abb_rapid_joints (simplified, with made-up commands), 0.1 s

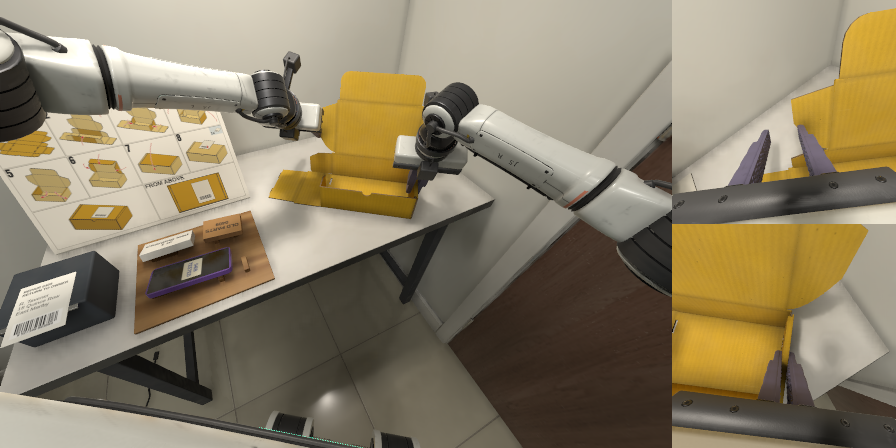R joints 77 18 -74 71 -125 82 53, 653 -106 796, 40 -2 -92, -4 -100 0, 9. L joints 105 25 -122 74 -120 39 71, 753 177 868, 77 -3 -64, -4 -100 0, 47. Torso joints 243. Base. Head 9 49. Camera 147 11 1209, 65 10 -75, 15 -99 0
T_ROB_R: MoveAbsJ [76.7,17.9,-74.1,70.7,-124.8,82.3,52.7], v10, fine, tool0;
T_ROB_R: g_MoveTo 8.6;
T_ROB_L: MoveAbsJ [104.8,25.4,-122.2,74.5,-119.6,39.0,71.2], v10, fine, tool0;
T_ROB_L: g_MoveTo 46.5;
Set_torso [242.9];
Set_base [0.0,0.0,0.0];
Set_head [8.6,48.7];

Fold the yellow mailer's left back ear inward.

T_ROB_R: MoveAbsJ [76.6,18.3,-74.1,71.4,-124.9,82.0,52.5], v30, fine, tool0;
T_ROB_R: g_MoveTo 0.0;
T_ROB_L: MoveAbsJ [100.5,24.7,-123.4,69.9,-121.9,35.0,71.8], v300, fine, tool0;
T_ROB_L: g_MoveTo 46.4;
Set_head [8.4,48.6];
